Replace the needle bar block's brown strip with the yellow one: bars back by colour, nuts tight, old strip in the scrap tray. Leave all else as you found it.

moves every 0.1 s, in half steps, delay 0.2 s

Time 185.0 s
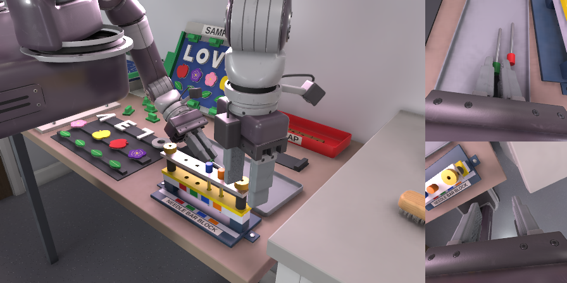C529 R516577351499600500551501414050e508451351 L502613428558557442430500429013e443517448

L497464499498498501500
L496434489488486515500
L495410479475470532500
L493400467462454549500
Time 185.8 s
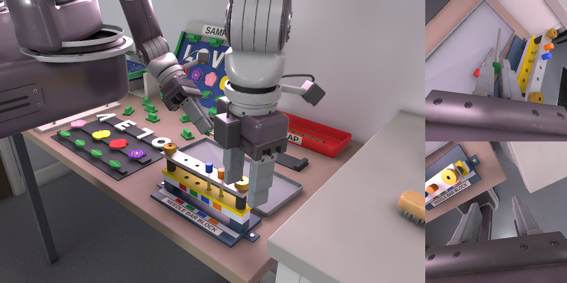C529 R516577351499600500551501414050e508451351 L501588421556564447472455415013e444489443

L489418455450426564500
L489436455451424561500
L489454455451420561500
L489470455453418561500
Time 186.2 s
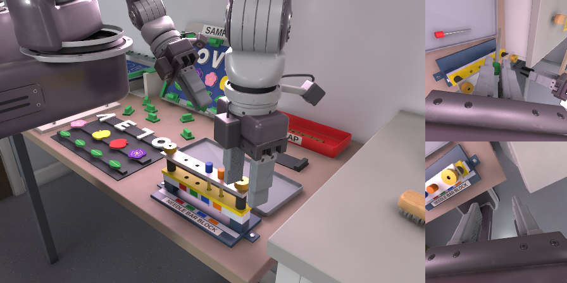C529 R516577351499600500551501414050e508451351 L499568410551572453551431449013e442463432

L489480455456418557500
L489488455458416555500
L489494457459414554500
L490498459461414552500
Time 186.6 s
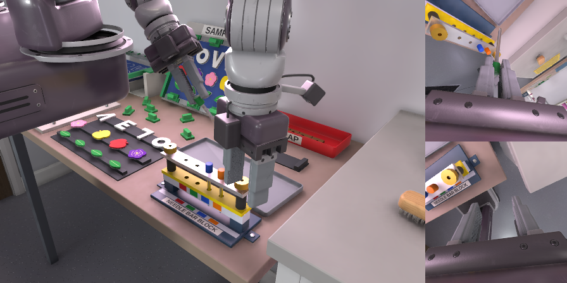C529 R516577351499600500551501414050e508451351 L497564402546578458587452506013e443455425

L489504462465418546500
L490518470476438534500
L493530481484460520500
L497522492493480509500
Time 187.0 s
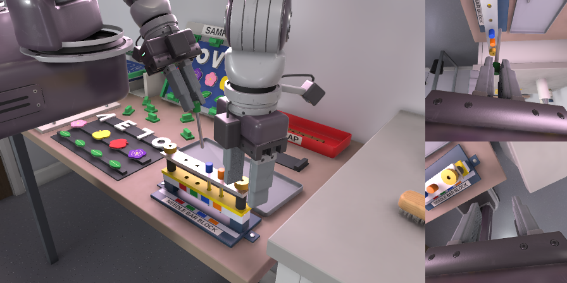C529 R516577351499600500551501414050e508451351 L495564393541584464574492566013e445451417

hold
hold
hold
hold
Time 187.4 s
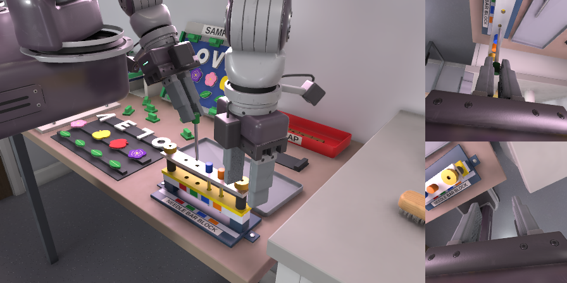C529 R516577351499600500551501414050e508451351 L495568392540585466565500576013e448454414

L497502499
L497508499498500501500
L497510499
L498510501
L498510501
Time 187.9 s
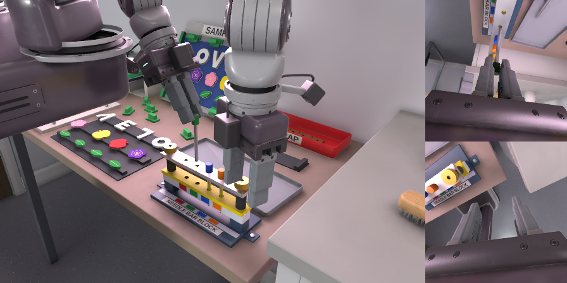C529 R516577351499600500551501414050e508451351 L494569392540585465565500576013e448455414

L498510501
L496506501
hold
hold
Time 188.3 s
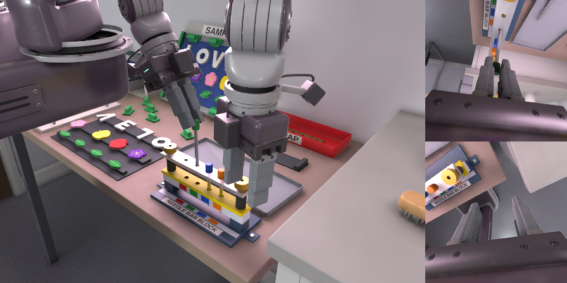C529 R516577351499600500551501414050e508451351 L495572392540585465565501576013e450457414

hold
L496512501
L498528501
L498540501
L498544501
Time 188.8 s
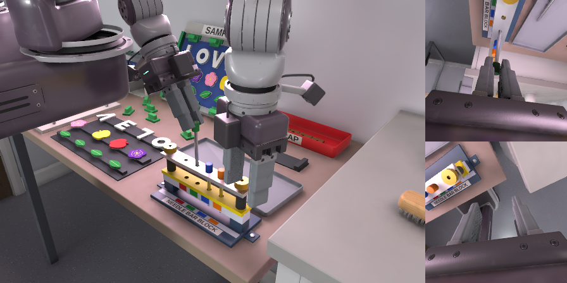C529 R516577351499600500551501414050e508451351 L494573392540585465566501576013e450458414

L498550501
L498548501
L496542501
L496532501500500500515
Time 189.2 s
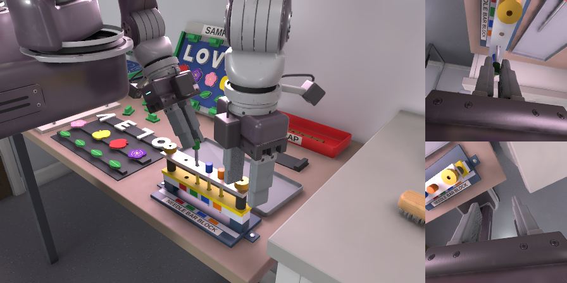C529 R516577351499600500551501414050e508451351 L495583392539585465566501576013e454467414

L494518502
hold
hold
hold
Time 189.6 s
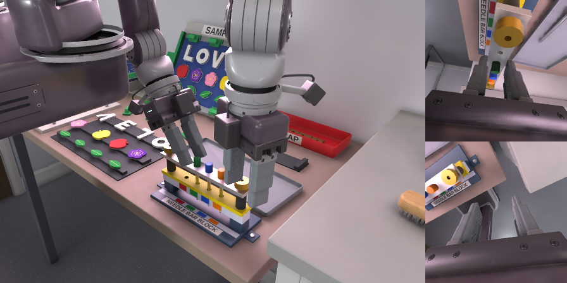C529 R516577351499600500551501414050e508451351 L494590391539585464566501575028e456474414

hold
L498484501
L499466503503504497500
L501454510511528483500
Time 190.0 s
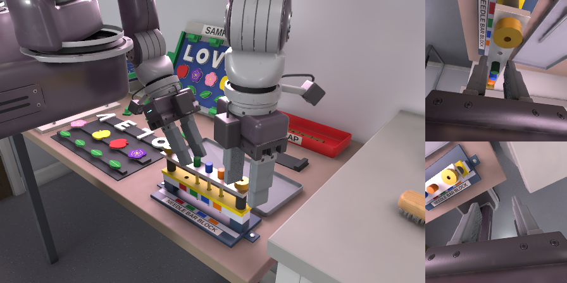C529 R516577351499600500551501414050e508451351 L494589392539585465566501576028e456473414

L503450520519556470500
L505464528529574460500
L507482532536584452500
L507494533539586446500
